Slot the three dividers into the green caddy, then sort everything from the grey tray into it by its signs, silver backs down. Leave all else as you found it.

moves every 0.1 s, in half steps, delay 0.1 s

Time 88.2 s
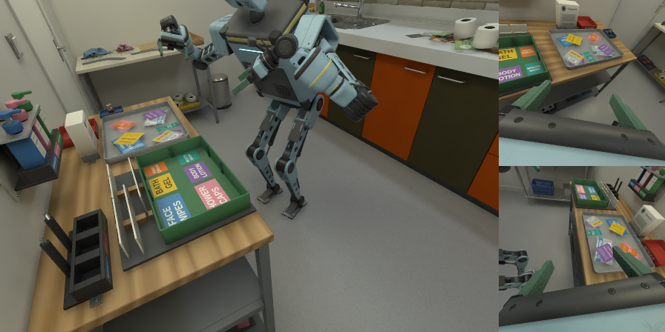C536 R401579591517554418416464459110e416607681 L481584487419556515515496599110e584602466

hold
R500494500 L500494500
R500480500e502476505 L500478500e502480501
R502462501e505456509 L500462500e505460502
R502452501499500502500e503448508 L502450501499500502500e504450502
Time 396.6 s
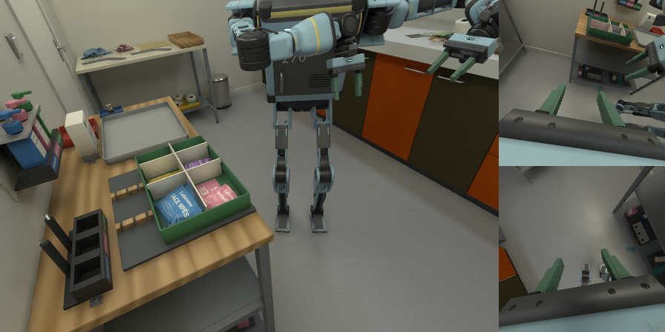C536 R575597467508594466402500478071e499550459 L634576447426557464456499590059e696535539

hold
hold
R503502503503498499500
R507504510506496496500
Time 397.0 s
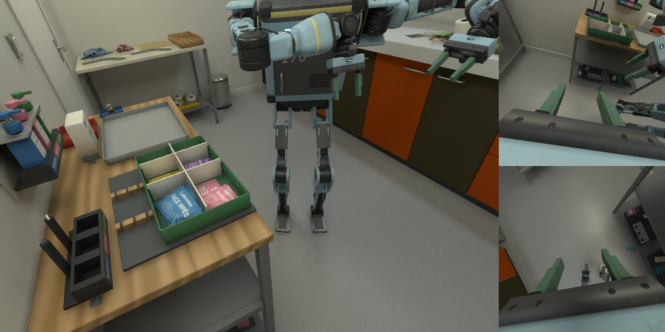C536 R575597467508594466402500478071e499550459 L634576447426557464456499590059e696535540

R511506514511492496500
R514508519514488493500
R520508524517486490500
R524508530521482487500
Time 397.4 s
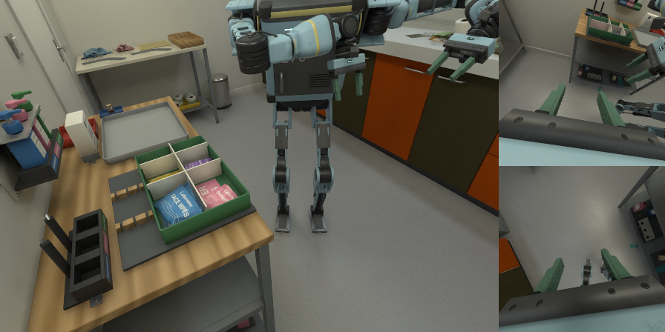C536 R577598470513595473404506473071e498553460 L634576447426557464456499590059e696535540

R527506534523480482500
R530504537525480478500
R535498539528478475500
R539492541528476471500e486560511
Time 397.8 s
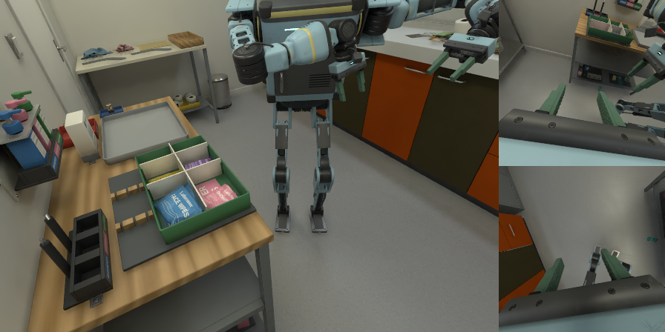C536 R583600478528596493411523461071e495561460 L634576447426557464456499590059e696535540

R539486541529476464500
R539480537528476460500
R538470532526478455500
R538462523526484450500
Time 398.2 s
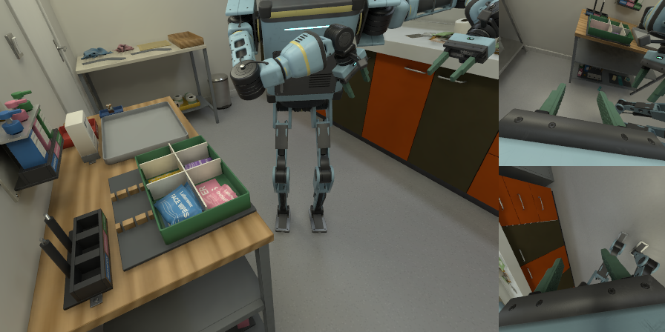C536 R592597486551584520429554454071e492574463 L634576447426557464456499590059e696535540

R536454513524488445500
R529448499522494440500
R522446485520500439500
R514446469516508437500e476572551
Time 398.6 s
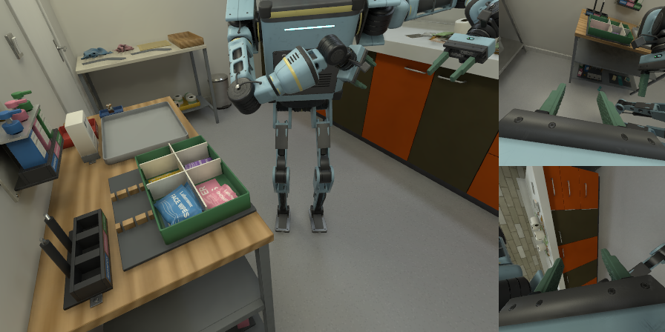C536 R600587489577551539463585461071e488591471 L634576447426557464456499590059e696535540

R505450450515518437500e473570556
R493458431511528439500e476572566
R480470417510538443500e477570573
R465486402509546449500e476566579
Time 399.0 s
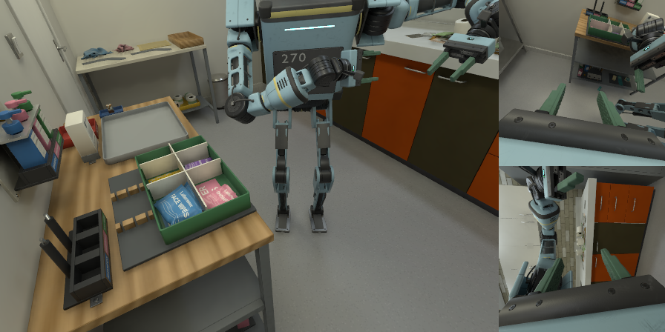C536 R601576479595506531503596472071e483606483 L634576447426557464456499590059e696535540

R449506392508554458500e477560584
R435526389506560466500e478554586
R420550389507566475500e477548593
R406576391509572484500e477542597
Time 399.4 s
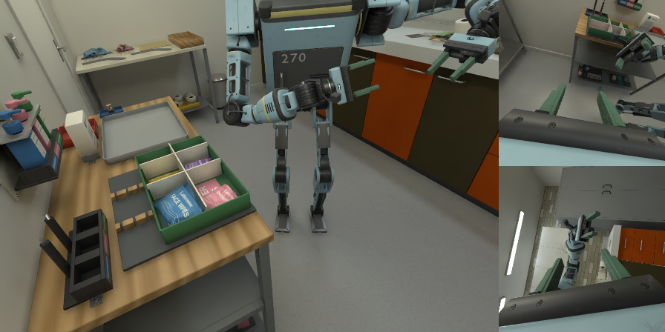C536 R590577456596473492524593471071e477619501 L634576447426557464456499590059e696535540

R394598403512572497500e479534598
R382622416516572509500e478528600
R373636436516570518500e479520598
R365648459520568524500e479514598
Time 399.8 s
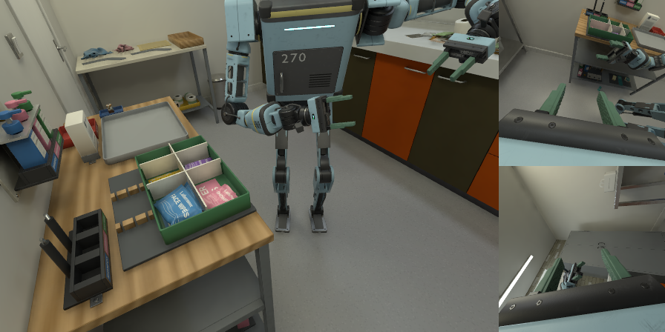C536 R566598435577473442510595469071e472627522 L634576447426557464456499590059e696535540

R362656481525562533500e481506594
R359662504528556541500
R359660528531550544500e481494588
R358658551535546546500e486490588
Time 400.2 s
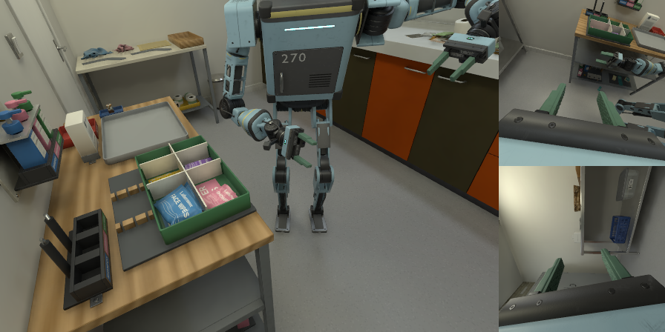C536 R535632430544501410476596489071e467628543 L634576447426557464456499590059e696535540

R367646570536538546500e486484581
R370634583538532547500e485480574
R378622595539526545500e486478568
R384608604540520544500e485478563
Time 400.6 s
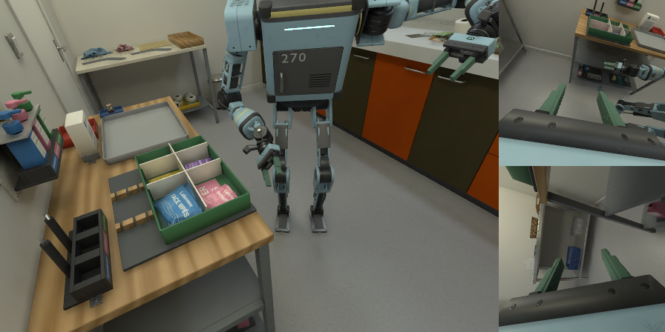C536 R504665445509536407445579526071e464625561 L634576447426557464456499590059e696535540

R394592607541516540500e488476558
R403578608540514537500e489476550
R411564608538510534500e489474545
R423552602535508530500e489476539
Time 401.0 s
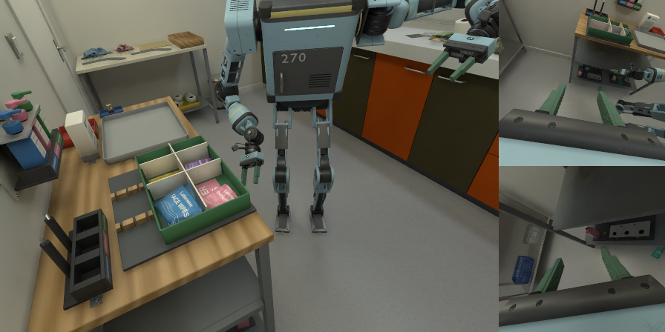C536 R480686469482561423430547554071e461620575 L634576447426557464456499590059e696535540

R431540592532506527500e492478534
R442532584529504524500e493480530
R452524575525504518500e493484525
R461516559520502513500e494486519
